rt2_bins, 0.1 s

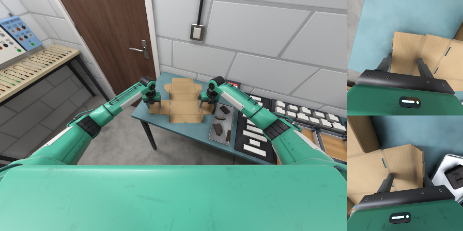R 644 -231 15, 0 7 -100, 0 -100 -7, 70. L 643 135 15, 0 -6 -100, 2 -100 6, 71. Base. Head 0 56. Camera 126 0 671, 56 0 -83, 0 -100 0

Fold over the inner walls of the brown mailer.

0 128 128 128 128 128 128 93 128 128 128 128 128 128 94 128 128 128 128 128
